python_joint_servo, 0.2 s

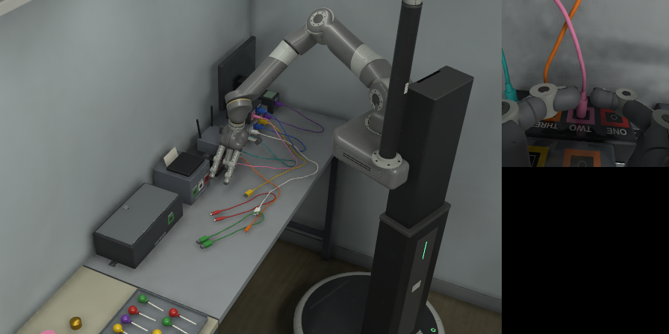R joints 16 74 51 101 -101 56 -50, 577 216 41, 10 2 -99, -42 91 -3, 10, tips 0 -18 157, 30 124 157, 0 15 160, -30 125 157. Torso joints 897. Base. Camera -971 1521 1523, 60 -54 -60, -66 -75 1
arm.servo_j([0.281, 1.299, 0.896, 1.760, -1.756, 0.976, -0.870])
arm.gripper.move(0.010)
arm.move_thumb(0.000, -0.018, 0.157)
arm.move_index(0.030, 0.124, 0.157)
arm.move_middle(0.000, 0.015, 0.160)
arm.move_ring(-0.030, 0.125, 0.157)
torso.move(0.897)
base.move(0.000, 0.000, 0.000)

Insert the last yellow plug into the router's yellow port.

arm.servo_j([0.290, 1.277, 0.905, 1.783, -1.746, 0.979, -0.871])
arm.gripper.move(0.019)
arm.move_thumb(0.000, -0.023, 0.157)
arm.move_middle(0.000, 0.021, 0.160)
arm.move_ring(-0.030, 0.125, 0.156)
